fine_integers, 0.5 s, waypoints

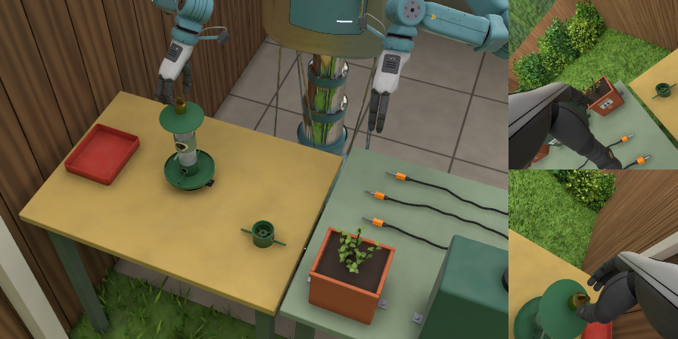R 442 -304 1079, 0 -1 -100, 92 -38 0, 38, tips 15 20 125, 21 73 126, 4 73 125. L 438 181 1146, 0 0 -100, -100 0 0, 96, tips 15 12 123, 21 -106 124, 4 -106 125. Base. Camera 1487 203 2137, -62 -19 -76, -27 96 -2
44248,-30424,107866,26105,17397,-42,3764,1485,2043,12478,2097,7279,12558,417,7335,12538,43838,18137,114580,22218,-22200,-17,9600,1523,1199,12310,2116,-10566,12424,410,-10620,12530,0,0,0

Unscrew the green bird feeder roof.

44241,-30438,104202,26102,17405,-23,1055,1495,2943,12473,2097,6433,12566,420,6374,12541,43838,18126,114605,22218,-22203,-12,9600,1523,1199,12310,2116,-10566,12424,410,-10620,12530,-2,-21,0
